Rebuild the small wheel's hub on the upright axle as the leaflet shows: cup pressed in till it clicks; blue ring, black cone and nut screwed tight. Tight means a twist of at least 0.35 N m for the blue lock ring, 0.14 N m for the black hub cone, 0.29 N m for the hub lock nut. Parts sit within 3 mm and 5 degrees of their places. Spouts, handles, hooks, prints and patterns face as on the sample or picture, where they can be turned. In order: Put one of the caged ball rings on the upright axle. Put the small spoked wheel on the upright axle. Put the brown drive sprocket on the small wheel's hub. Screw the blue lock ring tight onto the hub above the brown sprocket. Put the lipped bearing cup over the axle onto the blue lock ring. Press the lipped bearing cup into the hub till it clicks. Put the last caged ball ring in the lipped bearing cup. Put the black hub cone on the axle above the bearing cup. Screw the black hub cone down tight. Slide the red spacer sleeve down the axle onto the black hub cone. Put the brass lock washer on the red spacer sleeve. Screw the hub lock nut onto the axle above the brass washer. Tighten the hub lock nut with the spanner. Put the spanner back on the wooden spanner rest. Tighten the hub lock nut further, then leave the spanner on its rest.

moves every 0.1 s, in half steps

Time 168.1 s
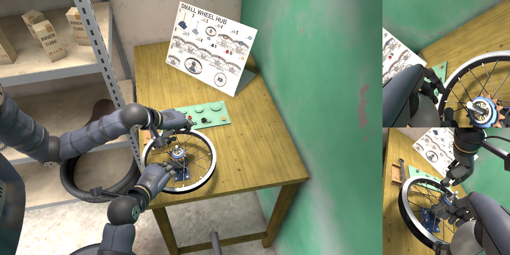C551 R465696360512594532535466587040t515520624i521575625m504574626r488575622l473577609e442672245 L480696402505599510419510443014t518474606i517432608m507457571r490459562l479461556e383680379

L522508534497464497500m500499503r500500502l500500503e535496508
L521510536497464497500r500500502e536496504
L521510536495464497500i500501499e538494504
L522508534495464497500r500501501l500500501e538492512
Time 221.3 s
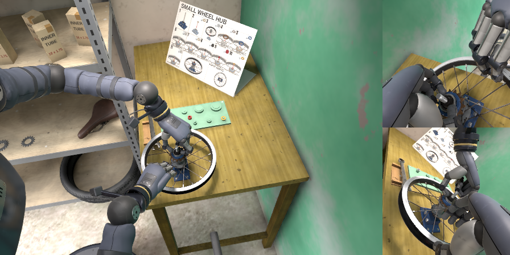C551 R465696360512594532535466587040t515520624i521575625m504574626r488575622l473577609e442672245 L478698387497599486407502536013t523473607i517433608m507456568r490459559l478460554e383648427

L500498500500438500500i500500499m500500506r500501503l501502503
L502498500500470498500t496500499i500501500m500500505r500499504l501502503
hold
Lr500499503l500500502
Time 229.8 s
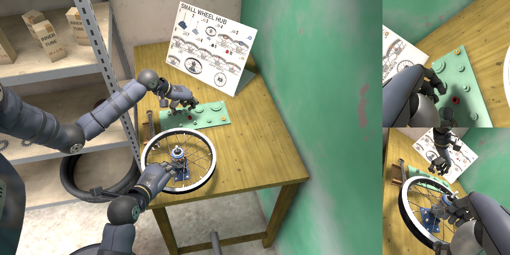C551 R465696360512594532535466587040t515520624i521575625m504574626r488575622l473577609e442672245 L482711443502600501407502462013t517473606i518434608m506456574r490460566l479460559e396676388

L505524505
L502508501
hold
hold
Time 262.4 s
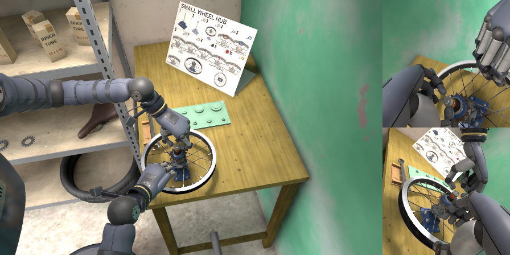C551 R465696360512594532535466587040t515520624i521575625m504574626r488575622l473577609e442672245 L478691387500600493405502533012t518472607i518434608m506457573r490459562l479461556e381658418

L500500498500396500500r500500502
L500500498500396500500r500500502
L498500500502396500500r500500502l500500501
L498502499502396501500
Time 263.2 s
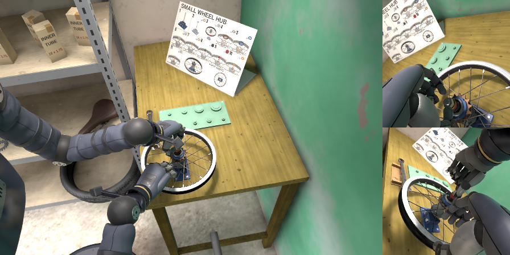C551 R465695360512594532535466587040t515520624i521575625m504574626r488575622l473577609e442672245 L478691388509600499464503407012t517472606i518434608m506457574r490459566l479461559e393680378

L501506494501458504500
hold
L500500500500498502500
hold
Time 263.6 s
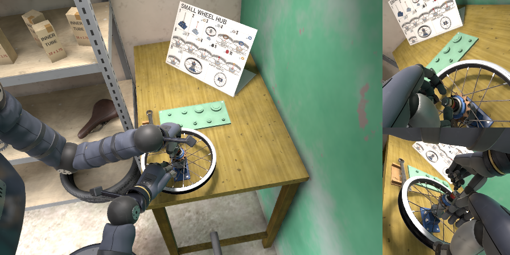C551 R465695360512594532535466587040t515520624i521575625m504574626r488575622l473577609e442672245 L478692388507600501483503402012t517472606i518434608m506457574r490459566l479461559e398680373

L500500498t500496500i500505499
L500500498500502500500
Li500505500
L500500500500502500500t500498500i500505500
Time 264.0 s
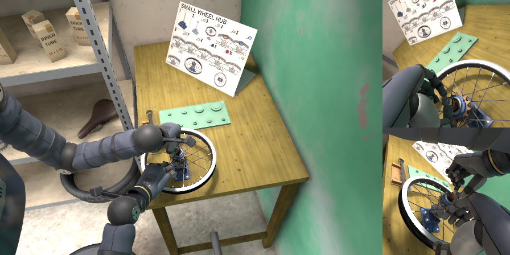C551 R465695360512594532535466587040t515520624i521575625m504574626r488575622l473577609e442672245 L478692387507600501482503402006t517469606i518438608m506457574r490459566l479461559e398680373

L500500500500504500500t500503500i500505500
L500500500500512500500t500502500i500501500
L500502500500526500500t501495498i501505497m500500499r500500499l500500499e480500529
L500502502500558500500t501489496i502510494m500500497r500500497l500500497
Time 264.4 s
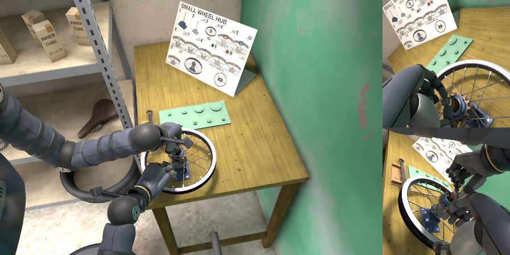C551 R465696360512594532535466587040t515520624i521575625m504574626r488575622l473577609e442672245 L478692387507600501472503404006t517470606i518441608m506457574r490459566l479461559e395680376

L502500501498588500500t501492496i502508495l501500497
L502500501498602500500t501491496i502509495m500500497r500500497e434472597
L502500501500604500500t500490495i502511494m500500497r500500497l501499498
L502500500500604500500t500489494i502512493m500500497l500500498
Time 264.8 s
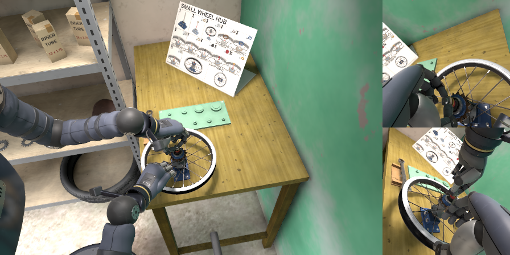C551 R465695360512594532535466587040t515520624i521575625m504574626r488575622l473577609e442672245 L478692388505600496416502446005t519468607i518440608m506457570r490459562l479460556e382674396

L502500500500604500500t500487493i503514492m500500497r500500497l500500498
L502500500500604498500t501487492i503514491m500500497l500500498
L501500498498604499500m500500497r500499497l500499498
L501500498498604500500m500500497l500499498e530436567
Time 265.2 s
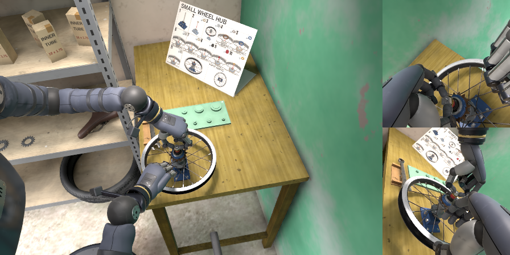C551 R465696360512594532535466587040t515520624i521575625m504574626r488575622l473577609e442672245 L478692387500600494402502522004t517468606i519440608m507457566r490459559l479460553e380659417

L501500498498602500500
L501500498500602500500m500499498r500499498l500499498e566474518
L500500498500604500500
L500500498498604500500
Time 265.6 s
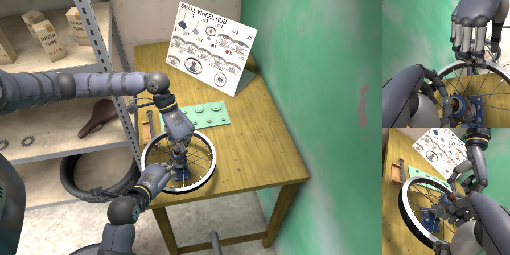C551 R465696360512594532535466587040t515520624i521575625m504574626r488575622l473577609e442672245 L479692387495600495446501584004t517467606i519440608m507456563r490458556l478458551e393652422

L500500498498602500500
L500500498500592498500
L498500499500574500500
L498498499500542500500
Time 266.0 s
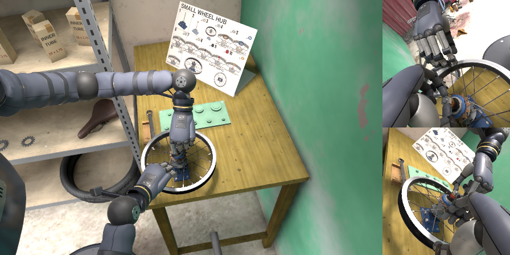C551 R465696360512594532535466587040t515520624i521575625m504574626r488575622l473577609e442672245 L479692387493600499511502599004t517467606i519440608m507456563r490458556l478458551e411650418

L498498500500514500500
hold
hold
Lt502490496i501511494m500499500r500499500
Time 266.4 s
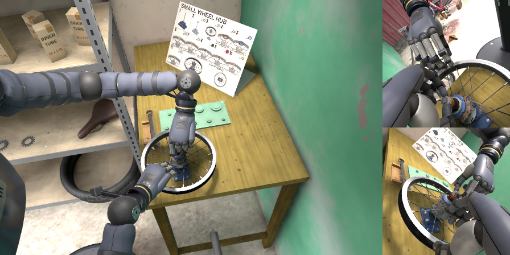C551 R465696360512594532535466587040t515520624i521575625m504574626r488575622l473577609e442672245 L479692387492600499518502598004t517467606i519440608m507456563r490458556l478458551e413649418

L498496500500496500500t501497498i500504498m500499500
L498494500500488500500t500501500i500499500m500501500r500501500
L500492500500474498500t500503500i500498500m500501500r500501500
L500494500501440498500t500504500i500496500
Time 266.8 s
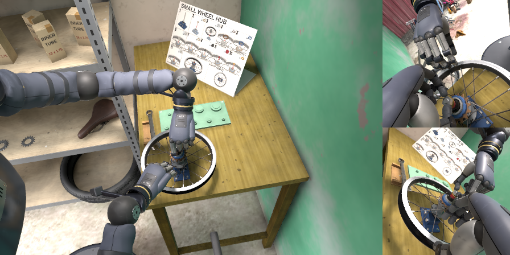C551 R465696360512594532535466587040t515520624i521575625m504574626r488575622l473577609e442672245 L479691387493600498501502600007t517469606i519439608m507456563r491458556l478458551e410650419

L499498502502410500500t500504500i500495500m500500501
L499498502500400500500m500501505r500502503l500501501
L499498502500398498500t501501500i499498500m500500506r500501506l500502505
L500500502500396498500m500500506l500501504e415512505
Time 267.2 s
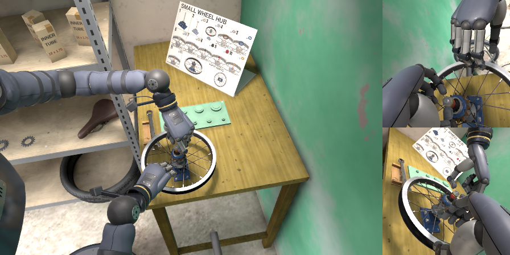C551 R465696360512594532535466587040t515520624i521575625m504574626r488575622l473577609e442672245 L478691387496600495432501573012t517472606i518434608m507457568r491460560l478460554e392651424

L500500500500396498500m500500506r500500503l501501506
L498500499500396498500r500500502e445532476
L498500500500396498500m500500503r500500502l501501504
L500500500500396500500l500500502e485568427
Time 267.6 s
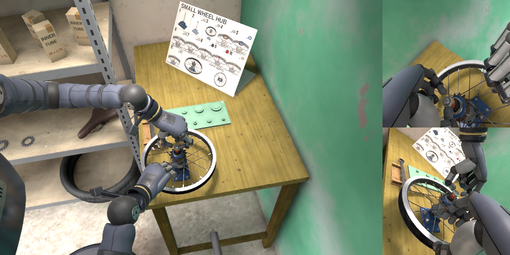C551 R465695360512594532535466587040t515520624i521575625m504574626r488575622l473577609e442672245 L478691387502600493400502504012t517472606i518434608m507457574r491460564l479461559e379658419

L500500500500396500500r499500502
L498502499500396500500r499500502
L498502499502396501500
L500502498502396501500r500500501
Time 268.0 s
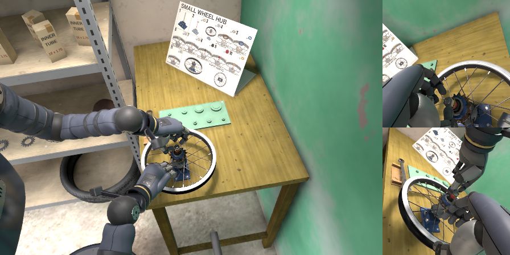C551 R465695360512594532535466587040t515520624i521575625m504574626r488575622l473577609e442672245 L478691388507600496427503432012t517472606i518434608m507457574r490460566l479461560e383673398

L499502496500398502500
L499506494500408502500e568522414
L499508494500426502500
L499506496500458502500
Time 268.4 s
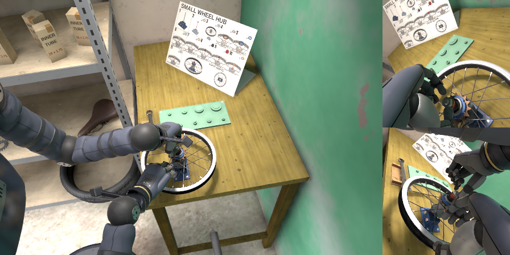C551 R465696360512594532535466587040t515520624i521575625m504574626r488575622l473577609e442672245 L478692387509600501480502402012t517472606i518434608m507457574r490460566l479461560e396679379

L500502498500486502500
L500500498500498502500
hold
Lt500496500i500504500
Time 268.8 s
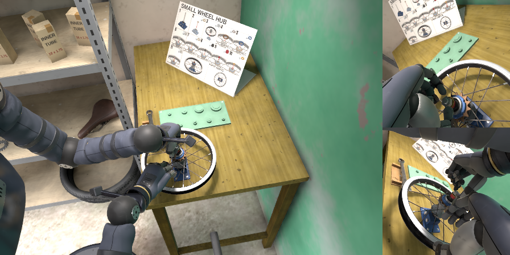C551 R465695360512594532535466587040t515520624i521575625m504574626r488575622l473577609e442672245 L478692387508600501483503402012t517472606i518434608m507457574r490460566l479461560e398679377

Lt500495500i500505500
L500502500i500505500
L500500502500502500500i501505500
L500500502500504500500t500503500i501505500
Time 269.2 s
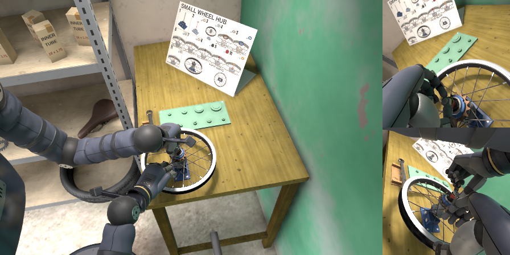C551 R465695360512594532535466587040t515520624i521575625m504574626r488575622l473577609e442672245 L478692387508600501482503402005t517469607i518440609m507457574r490460566l479461560e398679377

L500500500500512500500t500500499i500503498
L500500500500528500500t501493496i501507495m500500498r500500498l500500498
L500500500498558500500t501486493i502511492m500500497r500500497
L500500502498588500500t501485493i503513492m500500497r500500497l501500497e437482584
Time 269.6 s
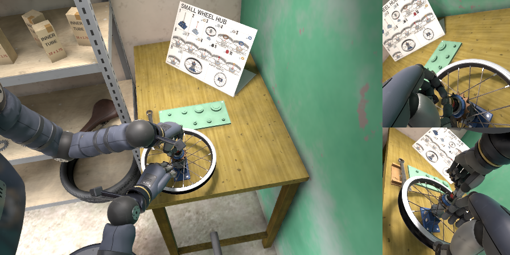C551 R465695360512594532535466587040t515520624i521575625m504574626r488575622l473577609e442672245 L478692387507600498451502413004t518468606i518440608m507457572r490460564l478461558e393679383

L503500503500602500500t501485492i503515491m500500497r500500497
L503500503500604500500m500500497r500500497l501499498
L502500501498604499500m500500497r500500497l501499498e451438608
L502500500498604499500m500500497r500500497l500500498
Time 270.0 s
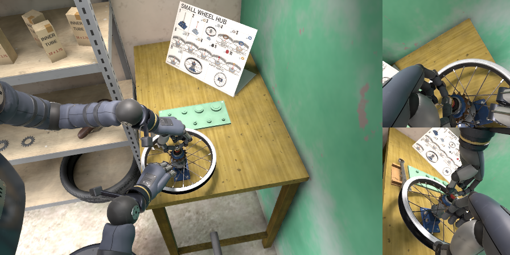C551 R465695360512594532535466587040t515520624i521575625m504574626r488575622l473577609e442672245 L478692387503600493404501473004t517467606i520441608m507457568r490460560l479460555e380669405

L502500500498604499500m500500497l500500498
L502500500498604499500m500500497r500499497l500500498
L501500498498602500500e531440556
L501500498498602500500i501516491m500499498l500499498
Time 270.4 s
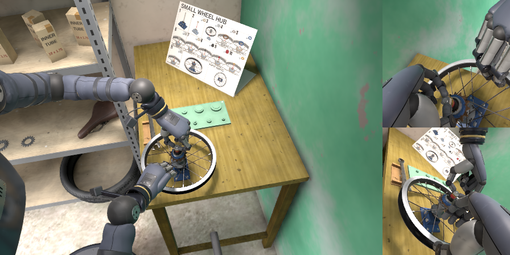C551 R465696360512594532535466587040t515520624i521575625m504574626r488575622l473577609e442672245 L478692387497600492413501549003t517467606i520440608m507456565r490459557l479460553e382653423

L501500498498604499500
L501500498498604499500m500499498r500499499
L499500496498604499500
L499500496500602498500
